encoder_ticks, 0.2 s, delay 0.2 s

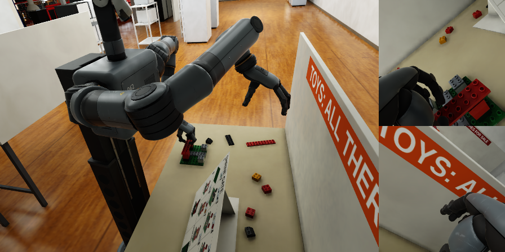R joints 94 42 -63 95 -114 91 -109, 537 51 1238, 0 0 -100, 100 0 0, 96, tips 17 -13 122, 29 106 123, 6 107 125, -18 107 121. L joints -42 88 -56 128 -66 -47 132, 144 270 842, 1 -5 -100, -100 -4 -1, 9, tips 18 -28 107, 25 -63 109, 6 -44 75, -13 -40 66. Torso joints 766. Base. Camera 590 -631 1606, -36 76 -55, 92 37 -9
3117,2524,1336,3128,756,3079,803,96,17,-13,122,29,106,123,6,107,125,-18,107,121,1565,3048,1415,3503,1294,1512,3555,9,18,-28,107,25,-63,109,6,-44,75,-13,-40,66,766,0,0,2048

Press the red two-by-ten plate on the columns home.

3118,2524,1335,3127,756,3079,803,96,17,-13,122,29,106,124,6,107,125,-18,107,121,1599,3108,1428,3479,1189,1626,3568,2,18,-32,108,25,-55,109,6,-44,75,-14,-40,66,766,0,0,2048
